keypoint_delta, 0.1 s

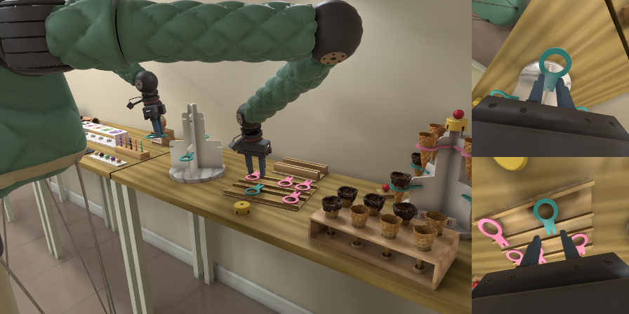R 51 472 1168, 8 99 11, -81 1 58, 39. L -325 385 1409, 13 99 -2, 12 1 99, 24. Base. Camera 555, -1 33 94, 100 4 0

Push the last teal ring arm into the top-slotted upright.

R500501501 L496529507498499476502499523
